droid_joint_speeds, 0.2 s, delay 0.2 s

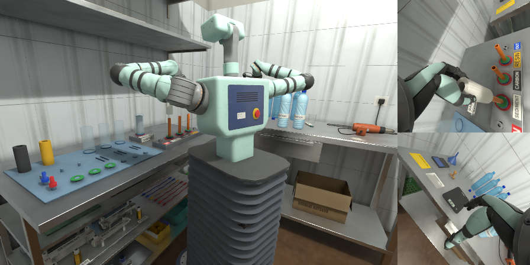R joints 110 139 -81 135 -140 119 -145, 270 -506 313, 0 0 -100, 50 -87 1, 81, tips 13 -10 103, 18 89 104, 3 90 105. L joints 98 52 -63 113 101 -98 93, 482 40 280, 1 1 -100, -94 34 0, 33, tips 12 -14 104, 21 -59 105, 5 -60 106. Torso joints 254. Base. Camera -540 632 393, 75 -61 -26, -62 -78 3

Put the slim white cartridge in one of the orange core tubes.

[0.00, 0.00, 0.00, 0.00, 0.00, 0.00, 0.00, 0.00, 0.000, 0.000, 0.000, 0.000, 0.000, 0.000, 0.000, 0.000, 0.000, 0.00, 0.00, 0.00, 0.01, -0.01, 0.00, 0.01, 0.78, 0.000, 0.000, 0.000, 0.000, 0.000, 0.000, 0.000, 0.000, 0.000, 0.000, 0.000, 0.000, 0.00]
